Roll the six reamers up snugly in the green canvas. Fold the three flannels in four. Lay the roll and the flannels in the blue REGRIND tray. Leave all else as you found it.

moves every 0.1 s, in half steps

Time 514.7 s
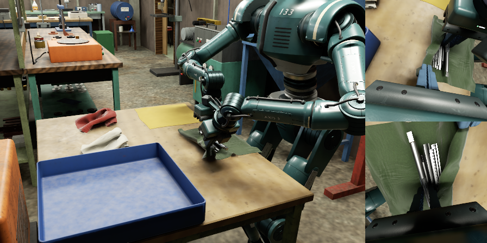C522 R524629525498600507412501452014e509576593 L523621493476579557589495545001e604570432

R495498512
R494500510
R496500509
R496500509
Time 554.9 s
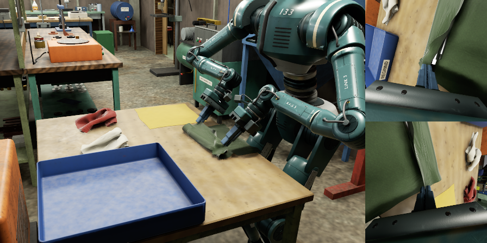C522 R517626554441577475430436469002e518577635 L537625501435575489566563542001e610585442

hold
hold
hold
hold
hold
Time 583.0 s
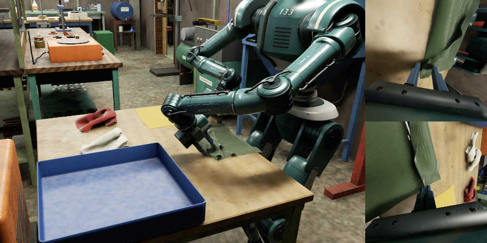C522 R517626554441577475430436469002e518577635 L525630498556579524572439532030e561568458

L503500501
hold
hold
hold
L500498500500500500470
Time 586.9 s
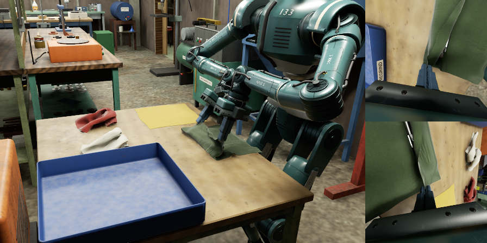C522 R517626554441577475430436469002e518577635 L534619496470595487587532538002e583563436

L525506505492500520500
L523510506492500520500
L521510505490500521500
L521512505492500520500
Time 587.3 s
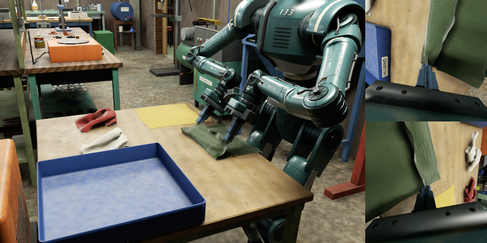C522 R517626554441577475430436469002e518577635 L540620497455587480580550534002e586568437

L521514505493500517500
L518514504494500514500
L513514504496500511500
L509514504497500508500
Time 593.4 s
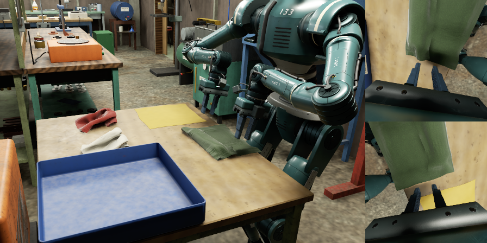C522 R526618560478597490409476465030e513571636 L552618498477597492588524541030e590564433

R508500507491520487500 L513502498516478496500e525494487
R510500511490524485500 L515502499518476495500
R512502510489528483500 L515502499519474497500
R510502511487528484500 L517502498521472496500
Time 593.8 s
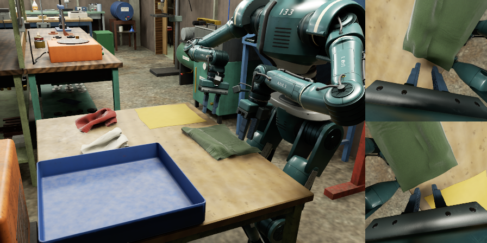C522 R528619562486598486403484483030e516569641 L555618498480598500580516558030e597564430

R510502511488526486500 L517502498521472496500
R512502510490526485500 L515502499519474497500
R512502510489528483500 L515502499521474496500
R510500511487528484500 L515502499521474496500
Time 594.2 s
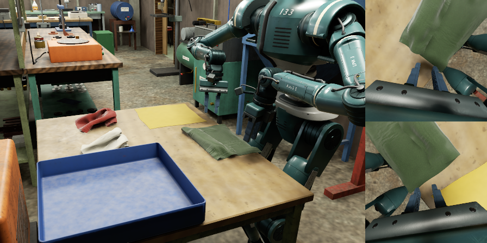C522 R530619564494598480400495504030e520567649 L558619498481598511566504575030e606562428

R510500511487528484500 L517502498519474497500
R510502511489528483500 L517502498519474497500
R510502511489526483500 L515502499521472496500
R511502508487526484500 L515502499521472496500
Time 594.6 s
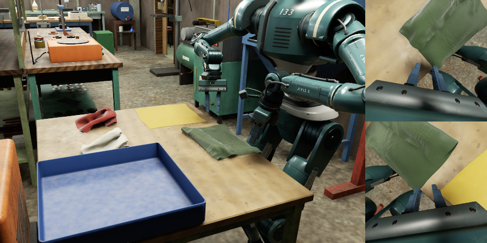C522 R532619566500596473403507522030e524563656 L561619498480596520552493585030e616560426

R512502510489528483500 L515504499520474495500
R510502511489528483500 L515504499520474495500
R510504511491526482500 L515506499520474495500
R511508508490524480500 L516508501521476494500
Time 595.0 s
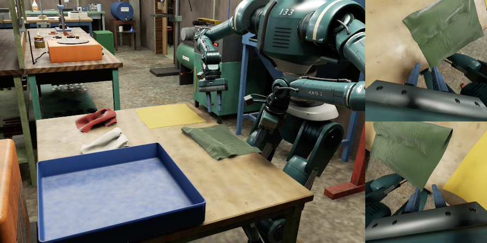C522 R534620568506593464411521540030e528558662 L564620497479593529533479592030e624556425

R512512505492524479500 L515512504521476492500
R512514505493524477500 L513514504521476489500
R512514505493524477500 L512516505521478487500
R513516507493524477500 L512516505521478487500
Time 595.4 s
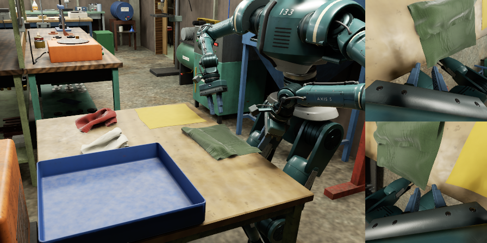C522 R536622569515589456426539554030e531554666 L568623498479589541512461591030e629553425

R513516504493524477500 L513514504521476489500
R513516504493524477500 L513516504521476489500
R513514504493522477500 L513516504521478489500
R513514507493522477500 L513516504523478488500
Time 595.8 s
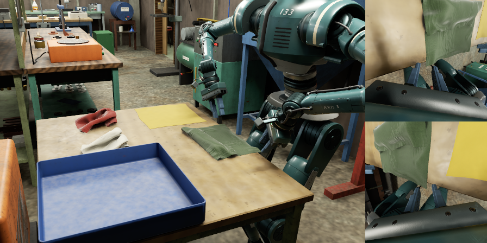C522 R539626570521583449444553563030e534552668 L570626500478583551493447584030e633552425

R512514505493522477500 L514514506523478488500
R512514505494522479500 L512514505521478489500
R511514504495520480500 L509512504517480489500
R511510504495516485500 L509510504513484491500
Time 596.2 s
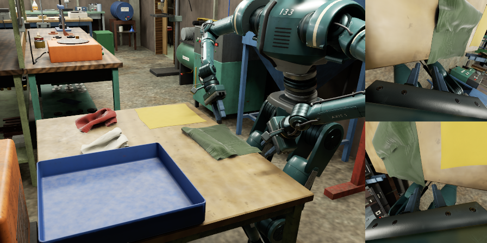C522 R541628572525577442462563568030e535551669 L573629500475577559478436574030e636551425

R506506504497510490500 L508508503509490496500
R503502501498504496500 L503504501504496498500
R500502500499502498500 L501500502502498499500
hold
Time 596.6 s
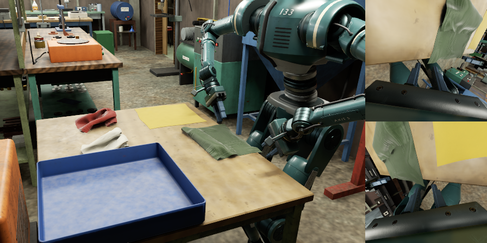C522 R542630572526575439470567568030e536550669 L574630501474575561471433569030e636551425

L500500500
hold
hold
R501502497 L499502503
R502504495 L498506505
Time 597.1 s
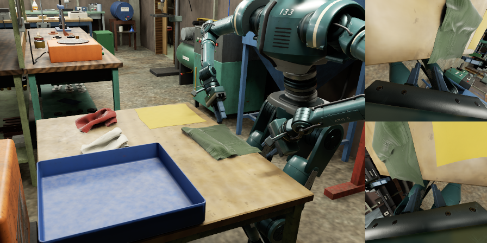C522 R543630572526574438471567568030e536551669 L574630501474574561470433568030e636551425

R504508491 L496512509500502500500
R504512487 L493514513
R507510483 L493512517
R508506480 L492508520
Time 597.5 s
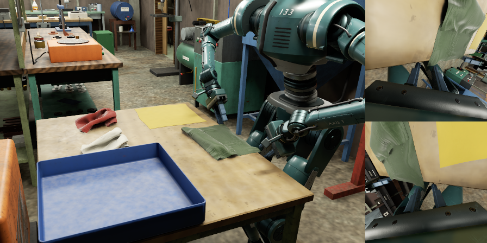C522 R544632569526574438471567569030e535554668 L572633504474574562471433568030e634555426

R509502478 L490502521e483516502
R509500478 L490500521
R507500483 L493500517
R504500491500498500500 L496500511
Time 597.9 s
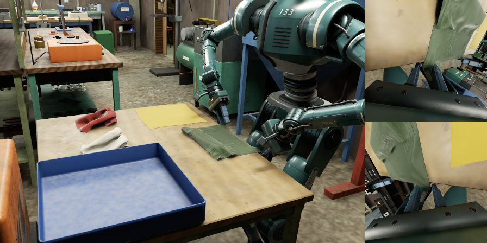C522 R545632565526574438471567568030e535559666 L570633508474574562471433569030e631558427

R503500496
hold
hold
R500500500500500500470 L500500500500500500470
hold
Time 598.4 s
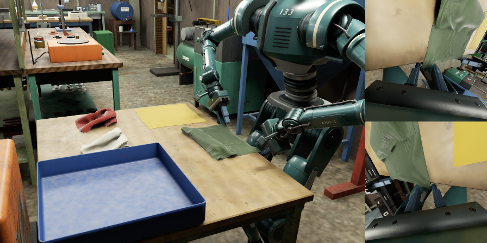C522 R546632564527574439470567568024e535560665 L570633508474574562471433569026e631559427

hold
hold
hold
hold
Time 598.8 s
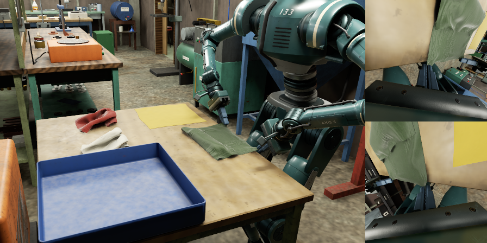C522 R546632564527574439470567568002e535560665 L570633508474574562471433569002e631559427

hold
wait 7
R500498500499502498500 L500500500500498500500
R497496499501504497500 L499496498501496497500
R495488498504508494500 L496488497504492494500
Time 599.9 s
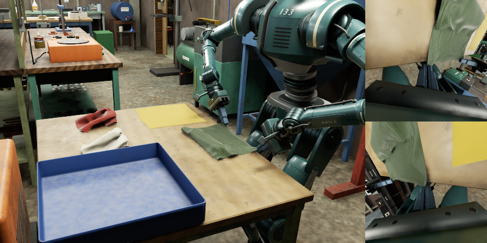C522 R545632564526574439473567569002e535559666 L570632508474574562469433567002e631559427

R491480496505514488500 L492482497504486489500
R488472495505520484500 L490476498505482484500
R487468496506522481500 L489470496509478482500
R486466494508524480500 L488466495509476482500
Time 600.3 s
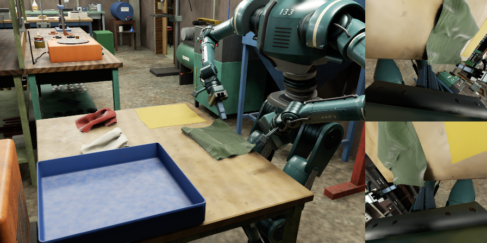C522 R543626563526574438491566575002e534557666 L568627508474574562452434558002e631557426

R485466492508524480500 L487468493508476480500
R482468491508524480500 L486470494508476480500
R479470493510524479500 L483474493508474480500
R478470491510524479500 L481474494510474479500
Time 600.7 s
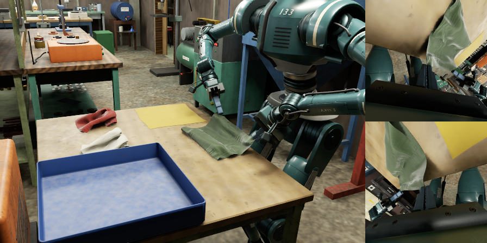C522 R539620562526574438512561579002e533555666 L565621506473574561436439546002e632555425

R477470489508524480500 L481476494510476479500
R477472489508524480500 L480476492508476480500
R477474489507524479500 L479476493508476480500
R475474490508524480500 L479476493508476480500
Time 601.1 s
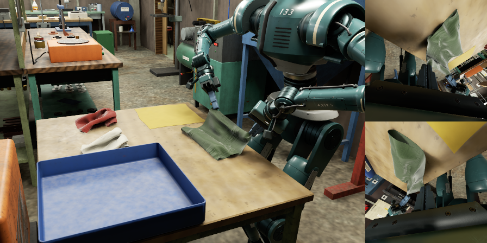C522 R534613559527574438537551577002e531555665 L561615505473574561419449527002e630554425

R475474490508524480500 L480478492508476480500
R475476490508524480500 L478480491508476480500
R472480489510524479500e484500490 L477484489510476479500
R470486488510526479500 L474486488510476479500
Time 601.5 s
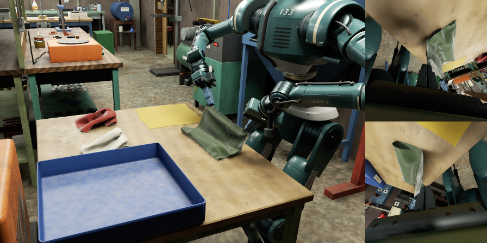C522 R528608557526574438558539572002e529555664 L556611502473574562409460508002e628554425

R470490488508526480500 L474490488508476480500
R471490488508524480500 L472492489508476480500
R470490488508524480500 L472492489508476480500
R470490488510524479500 L474492488507474479500
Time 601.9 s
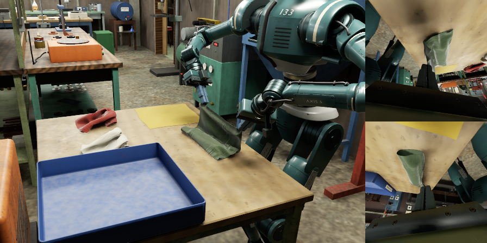C522 R522606554526574438575525561002e526557661 L550609500473574562404475489002e625555425

R468492489510524479500 L475492490507474479500
R469492487509524482500 L472492489508476480500
R470492488509524482500 L473492487508476480500e481496498
R470496488510524479500 L476496488508476480500
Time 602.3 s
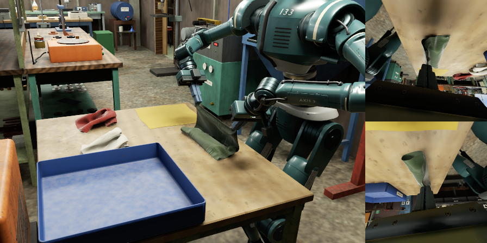C522 R516604552526574438586511550002e523559657 L545608498473574561405489473002e621556424

R470500490510524479500 L475498490508476480500
R470504490508524480500 L474504488508476480500
R470506490509524482500 L476506488508476480500
R471508488511526481500 L477506489507476479500
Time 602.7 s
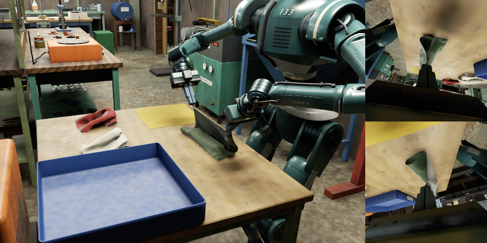C522 R510605549527574438594495534002e521562654 L540608496473574562410505456002e618558425

R471508488510526479500 L474506488507474479500
R472510489508524480500 L474508488508476480500
R473510491509522482500 L477508489508476480500
R476508492508520485500 L479506490507480483500
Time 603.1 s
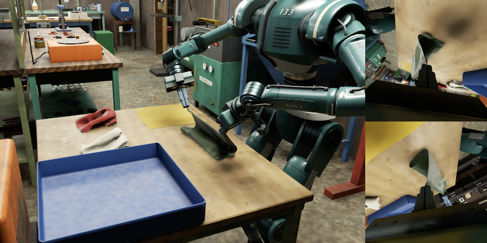C522 R504607547526574438596479516002e519564650 L534610494474574562422521441002e614559426

R480506492506518486500 L483504493504484487500
R488504495504512491500 L489502496503490492500
R495502498 L495502498503494496500
hold
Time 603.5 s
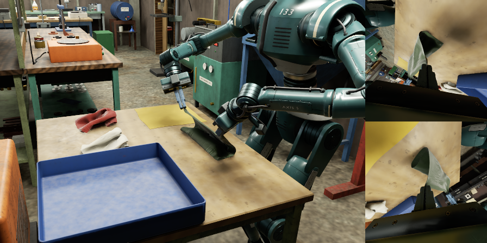C522 R501608546526574438596472506002e517565648 L532611492473574562429528436002e612560426

hold
hold
hold
L502500499499500498500
hold
L500500500
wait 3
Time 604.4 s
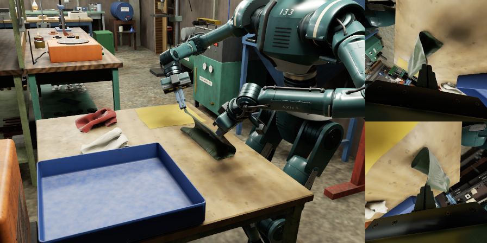C522 R501608545526574438596472507002e518565648 L532611492474574562429528435002e612560426

R498500501501502497500
R496502500 L497502499499498498500
R492504497502506495500 L495504498502494495500
R491508496503510492500 L491508496503490492500
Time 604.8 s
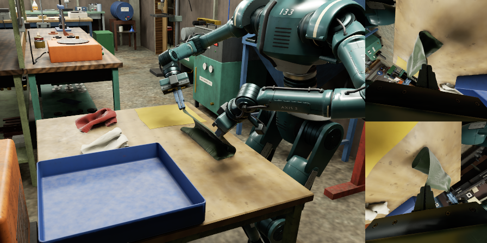C522 R500608545526574438595470504002e517565647 L531611492474574561431530434002e612561426

R487512493505512488500 L487510493504486489500
R483514493507514487500 L485512492504484487500
R480514492507516487500 L484512495506484486500
R482516491506518486500 L484512495506484486500
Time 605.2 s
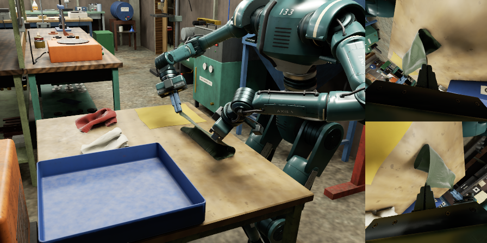C522 R497611544527574439591460492002e516567644 L528614491474575561443539428002e610562427

R482516491506518486500 L483512493504484487500
R483516493505516488500 L483512493504484487500
R484516495505514488500 L486514494505484488500
R487518496505514488500 L488516495505486488500
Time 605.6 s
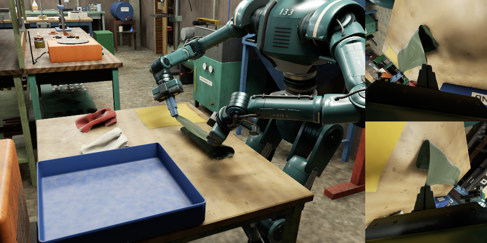C522 R493615542527574439585452479002e515569641 L524617489474575561456547424002e607564428

R488520495504512491500 L490516498504488489500e482484496
R491522496504512491500 L490518498503490492500e474464488
R492522497504512491500 L489518496503490492500e470456488
R491520496503510492500 L491518496503490492500e469456491
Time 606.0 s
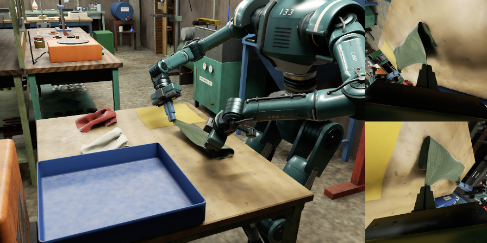C522 R491619541527574439580447471002e515571639 L522620489474575561465552422002e602558427

R491516496504508494500 L493514495503490492500e477466494
R495514498504508494500 L495512494502492495500e483478497
R496508500 L496508497503496496500e488488499
R497504499 L497504499501498497500e496496500
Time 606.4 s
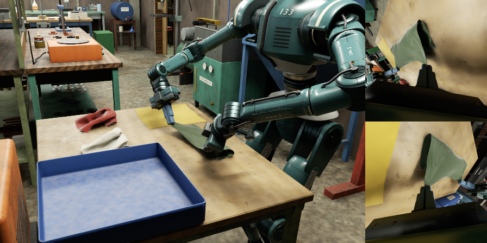C522 R490622541527574439577445467002e515572637 L521623488474575561471554421002e598553426

hold
hold
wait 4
R498502501499502498500
R496504500501502497500 L499502498502498499500
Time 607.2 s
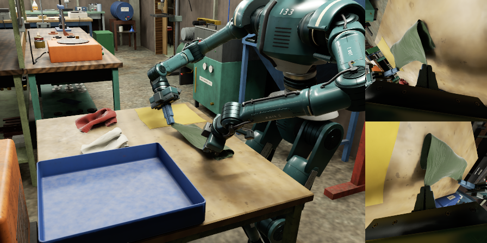C522 R490622541527574438576445466002e515572637 L521623488474575561471554421002e598553426

R496504500501502497500 L496504497
R495504498502504499500 L496506496501496497500
R494508501501504497500 L496506496501496497500
R492508502501504497500 L496508496501496497500
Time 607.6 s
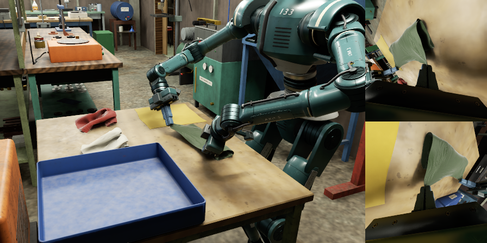C522 R489623540526574438575444465002e515572636 L521624487474575561474556421002e598554426

R491508500501504497500 L494508496501496497500
R491508500501504497500 L494506496503496496500
R491508500503504496500 L496506496503496496500
R493506499503504496500e492492497 L496506496501496497500
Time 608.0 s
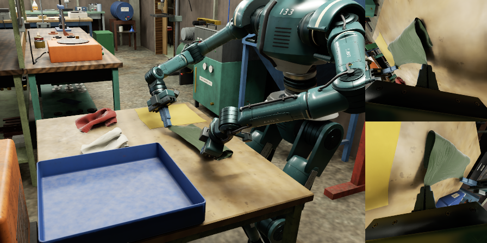C522 R487625541527574438572442462002e514573635 L519625486474574562478557421002e597555427

R494504501e491490500 L496506496
R495502503500502500500e496494502
R498502501500502500500e500498500
hold
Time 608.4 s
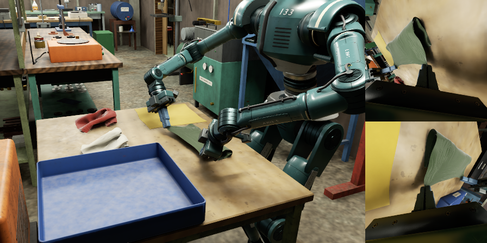C522 R486626540526574438571442461002e513572635 L519626486473574561479558421002e596555427

hold
hold
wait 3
R499502503 L502502499502498499500
R501504502 L502506499
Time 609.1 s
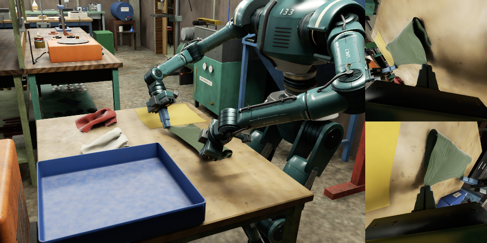C522 R486626540526574438571442460002e513572635 L519626486473574562479558421002e597555427

R503508501 L502508499
R503510501 L503510501499500498500
R504512503 L504512503
R504512503 L504512503
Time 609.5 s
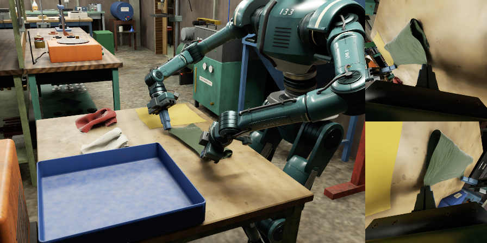C522 R487628541526574438571442460002e514572635 L519628486474574562480558421002e596556427

R504510503 L503510501
R503506501 L502506499
hold
hold
